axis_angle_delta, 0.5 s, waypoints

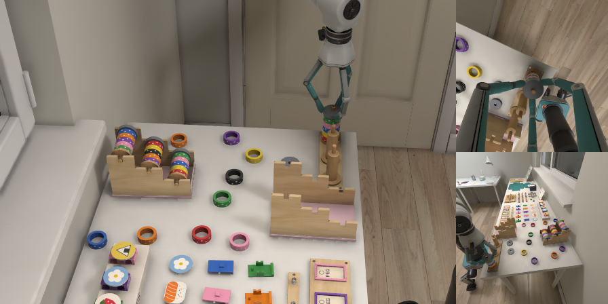R 271 -417 110, 0 0 -100, -94 34 0, 38, tips 0 -23 197, 23 12 198, -24 15 199. Base. Camera 713 891 1115, -10 -76 -64, -99 15 -2

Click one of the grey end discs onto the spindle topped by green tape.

position: 0.0 0.0 0.1; rotation: -0.80 -0.58 0.16 0.2; gripper: 2.3; thumb: 0.0 1.6 -0.5; index: -2.2 -1.3 -0.8; middle: 2.3 -1.4 -0.8
base: 0.0 0.0 0.0
